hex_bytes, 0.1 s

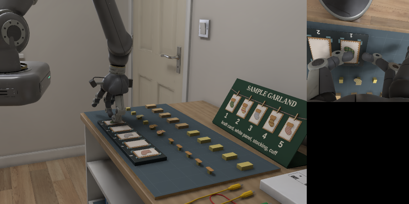R -148 393 1195, -11 99 3, -47 -8 88, 21, tips 0 -24 160, 30 124 157, 0 20 161, -30 122 159. Base. Camera 427, 1 26 96, 100 -2 0

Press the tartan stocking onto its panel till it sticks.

78A78579B80E857807D7B8008117E8800800800800800800800800800800800800
